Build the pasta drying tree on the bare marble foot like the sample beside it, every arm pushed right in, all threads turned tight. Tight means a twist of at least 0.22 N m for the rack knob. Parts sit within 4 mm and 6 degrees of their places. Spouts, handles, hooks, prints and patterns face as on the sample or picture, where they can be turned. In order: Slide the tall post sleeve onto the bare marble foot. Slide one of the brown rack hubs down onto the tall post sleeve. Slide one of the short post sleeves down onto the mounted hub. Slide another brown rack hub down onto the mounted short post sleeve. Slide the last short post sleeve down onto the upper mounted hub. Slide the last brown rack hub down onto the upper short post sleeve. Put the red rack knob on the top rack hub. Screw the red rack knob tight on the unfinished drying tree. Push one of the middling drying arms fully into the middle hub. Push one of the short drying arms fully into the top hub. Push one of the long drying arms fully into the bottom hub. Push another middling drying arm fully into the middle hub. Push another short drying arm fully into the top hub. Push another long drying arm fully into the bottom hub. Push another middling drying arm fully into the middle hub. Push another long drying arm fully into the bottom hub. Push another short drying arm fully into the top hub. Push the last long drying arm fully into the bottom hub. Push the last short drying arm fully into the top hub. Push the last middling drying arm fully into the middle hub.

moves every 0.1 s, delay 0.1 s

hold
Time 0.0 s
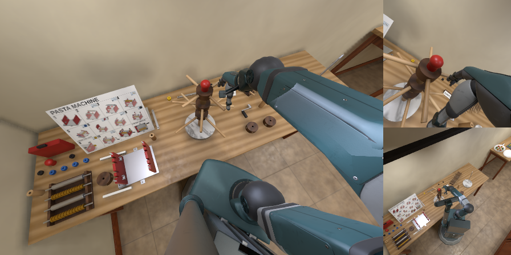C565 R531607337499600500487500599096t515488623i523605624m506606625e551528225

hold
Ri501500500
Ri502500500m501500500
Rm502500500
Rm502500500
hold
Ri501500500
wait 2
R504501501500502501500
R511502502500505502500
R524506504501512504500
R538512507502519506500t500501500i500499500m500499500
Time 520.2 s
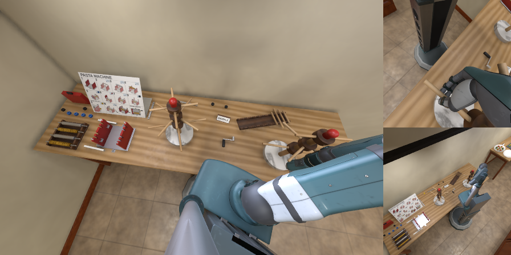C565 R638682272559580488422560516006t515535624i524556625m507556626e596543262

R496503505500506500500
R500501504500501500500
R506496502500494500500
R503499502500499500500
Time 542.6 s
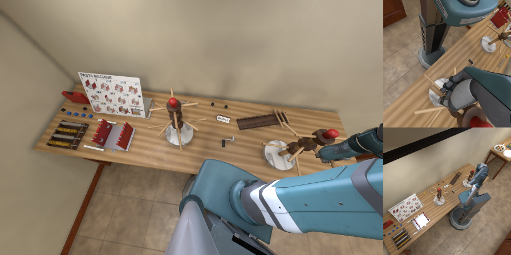C564 R640637277560580491421560513006t516536624i524557625m506558625e566529250

R503499501500497500500
R494504503500512500500
R498501502500502499500
R506496500500488499500
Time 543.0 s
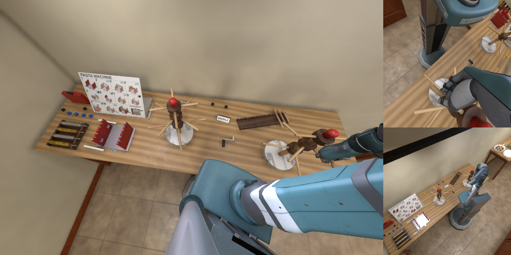C565 R640637277559580490421560513006t516536624i524557625m506558625e566529250

R502499501500498500500
R495504503500512500500
R499500502500502500500
R506495500500488500500
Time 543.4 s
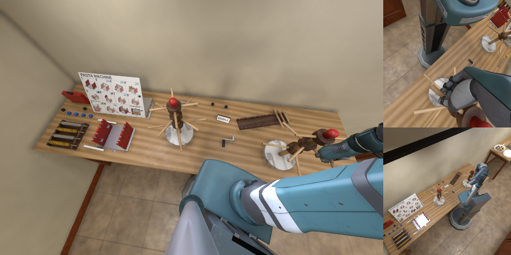C565 R640637277560580490422561513006t516536624i524557625m506558625e566529250

R502499501500497500500i497486494
R495505503500511500500
R499501502500502500500
R506495500500489500500
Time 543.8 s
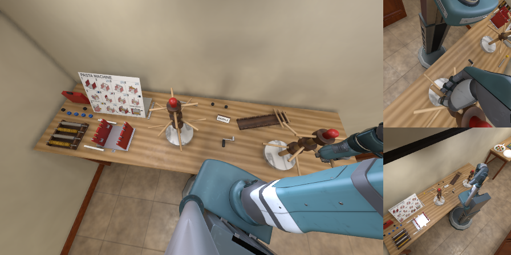C565 R640637278560580491421560513006t516536624i524557625m506558625e566529251

R502498501500498500500
R495504503500510500500
R499501502500502500500
R506496500500489500500
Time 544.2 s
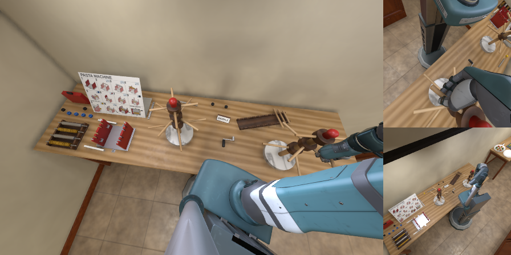C565 R640637278560580491421560512006t516536624i524557625m506558625e566529251

R502499501500497500500
R495504503500510500500
R499501502500502500500
R505496500500490499500
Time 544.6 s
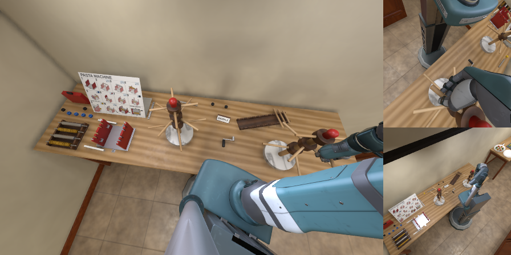C565 R641637278560580491421560512006t516536624i524557625m506558625e566529251

R502499501500498499500
R496503503500510500500
R499501502500502500500
R505496500500490500500
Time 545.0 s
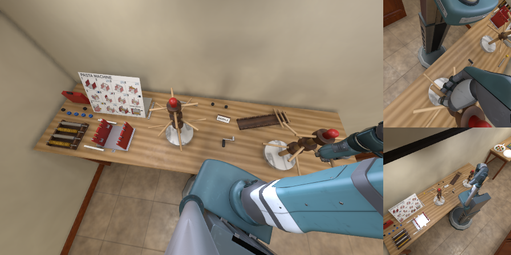C565 R641637278560580491421561513006t516536624i524557625m506558625e566529251

R502498501500497500500
R496504503500509500500
R499501502500502500500
R505496500500490500500
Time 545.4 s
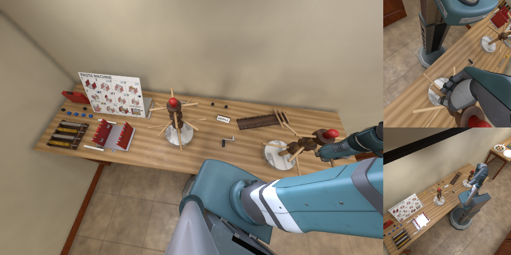C565 R641637278560580491421560512006t516536624i524557625m506558624e566529251

R502498500500497500500t501523490
R496503502500508500500
R497502502500505500500
R501499501500498500500
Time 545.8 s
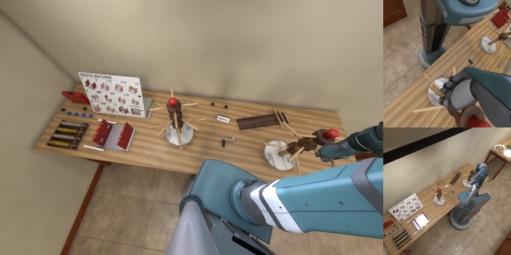C565 R641637278560580492421560511006t515536624i524557625m506558625e566529251

R502498500500496500500
hold
R501500501
hold
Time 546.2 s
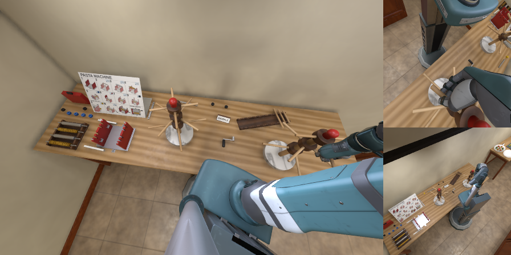C565 R641637278560580493421560509006t515536624i524557625m506558625e566529251

hold
R502499501500497500500
R503498501500496500500
R500501503500503500500
R497504504500508499500
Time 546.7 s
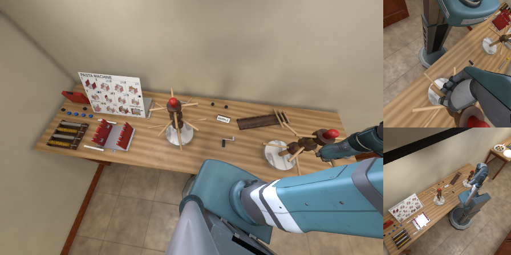C565 R642636278560580495421560507006t515536624i524557625m506558625e567529251

R500500503500500499500
R505496502500491500500
R502499503500498500500
R497503504500508500500
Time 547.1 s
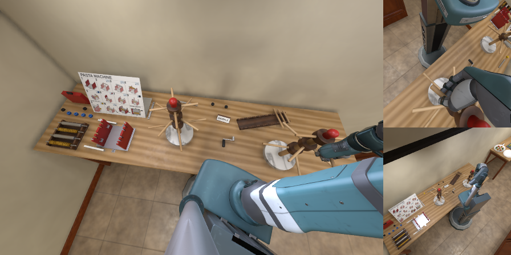C564 R642636279560580495421561507006t516536624i524557625m506558625e567529251

R500500503500501500500
R504497502500492500500
R502499502500498500500
R498503504500507499500
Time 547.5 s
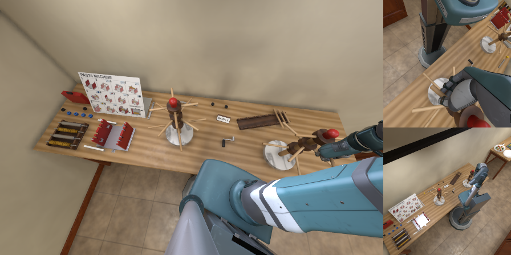C564 R642636279560580494421560508006t516536624i524557625m506558625e567529251

R500501503500501499500
R504497502500492500500
R501498503500498500500
R497502504500507500500
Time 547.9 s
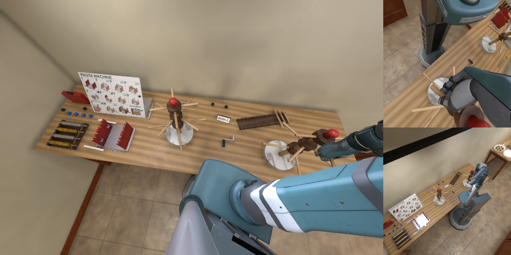C564 R642637279560580495421560508006t516536624i524557625m506558624e567529251

R500500503500501500500
R504497502500492500500
R502499503500498499500
R498503504500507499500
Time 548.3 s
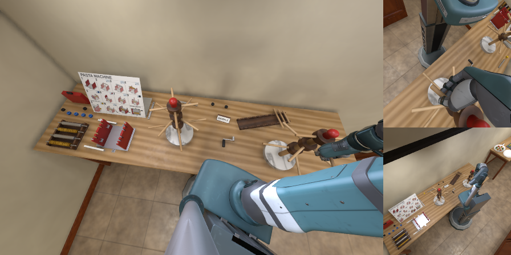C565 R642636279560580494421560508006t516536624i524557625m506558625e567529251

R500500503500501500500
R504497502500492500500
R502499503500498500500
R498502504500507500500
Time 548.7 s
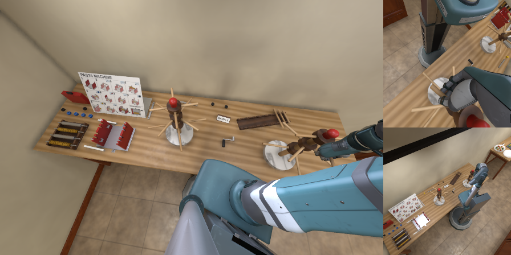C564 R642637280560580495421560507006t516536624i524557625m506558625e567529251

R500500503500501500500
R504497502500493499500t500523491i497486494m500490496
R502499503500498499500
R498502504500506500500
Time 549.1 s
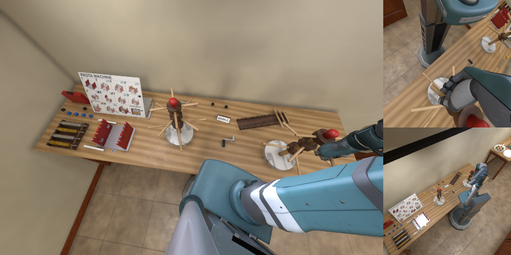C565 R642636280560580494421561508006t516536624i524557625m507558625e567529251

R500501503500501500500
R503498502500493500500
R501499502500498500500
R498502504500506500500
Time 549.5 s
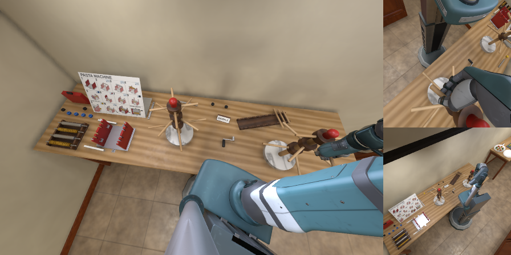C564 R642637280560580494421560508006t516536624i523557625m508558625e567529251

R500501503500501500500
R504498502500493500500
R502499502500498500500
R498502504500506500500
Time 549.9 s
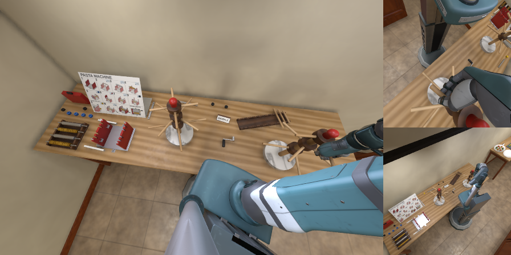C565 R642637280560580494421560508006t516536624i523557625m508557625e567529251

R500500503500501500500
R504497502500493499500
R502499502500498499500
R498502504500506500500
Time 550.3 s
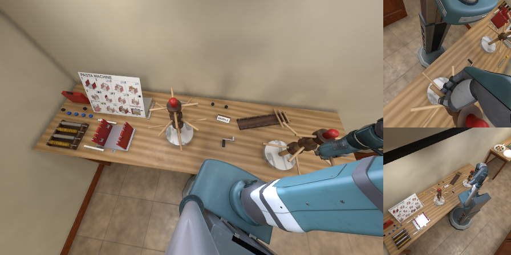C565 R642636280560580494421561508006t516536624i523557625m508557625e567529251

R500501503500501500500
R504498502500494500500
R502499502500498500500
R498502504500505500500
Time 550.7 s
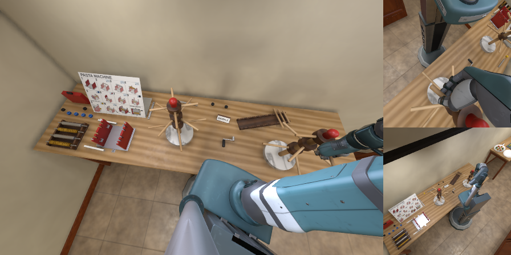C564 R642637281560580494421561508006t516536624i523557625m508557625e567529252

R500501503500501500500
R504498502500494500500
R502499502500498500500
R499502503500505500500
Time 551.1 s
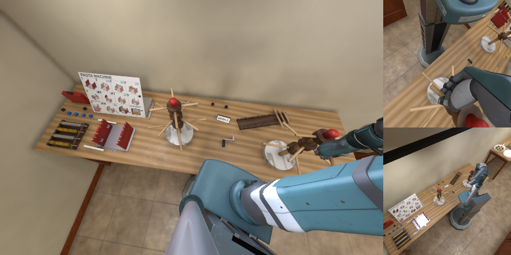C565 R642637281560580494421560508006t516536624i523557625m508557625e568529252

R499501504500503500500t499524490i498488495
R501499503500498500500
R502499502
hold
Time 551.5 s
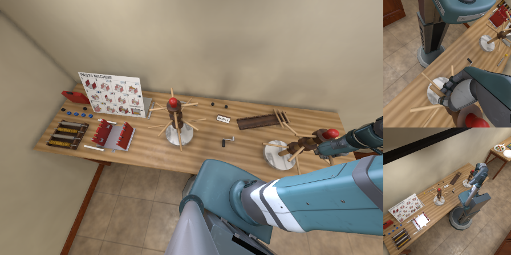C564 R641637281560580492421560510006t516536624i523557625m508557625e568529252

hold
R502499502500497499500
R502499502500496499500
R500501503500502500500
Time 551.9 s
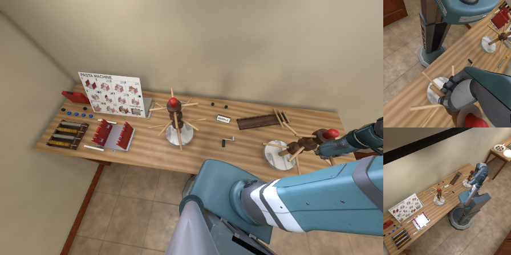C564 R642637281560580494421561508006t516536624i524557625m508557625e567529252

R498502503500506500500
R501500503500500500500
R504498502500493500500
R502499502500498500500
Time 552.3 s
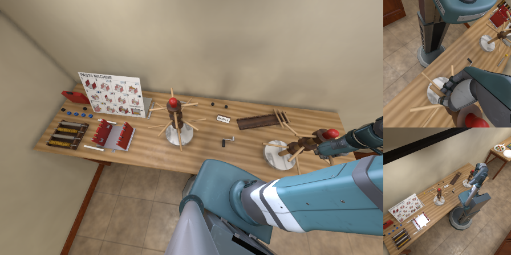C564 R642637281560580493421560509006t516536624i524557625m508557625e568529252

R498502503500506500500
R500501503500501500500
R503498502500494500500
R501499502500498500500
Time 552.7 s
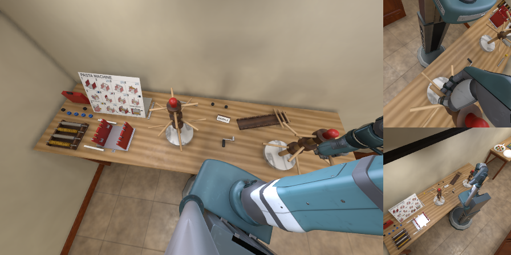C565 R642637281560580493421560509006t516536624i524557625m508557625e568529252

R499502503500505500500
R500500503500501500500
R503498502500494500500
R501499502500498499500
